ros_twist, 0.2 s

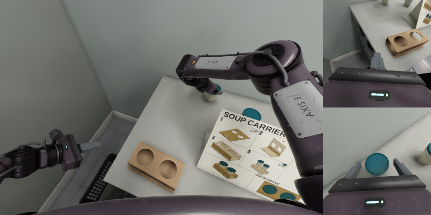R 663 -296 955, 38 -67 -64, -87 -50 0, 97. L 356 239 968, 44 -65 -62, -82 -57 0, 0. Base. Camera 129 -1 1508, 59 -3 -80, -4 -100 0

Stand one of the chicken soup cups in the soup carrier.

right_twist: {linear: {x: 0.031, y: -0.056, z: -0.084}, angular: {x: 0.00, y: 0.01, z: 0.02}}
right_gripper: {position: 0.094}
left_twist: {linear: {x: 0.001, y: -0.002, z: 0.000}, angular: {x: 0.00, y: 0.00, z: 0.00}}
left_gripper: {position: 0.004}
cmd_vel: {linear: {x: 0.000, y: 0.000}, angular: {z: 0.00}}
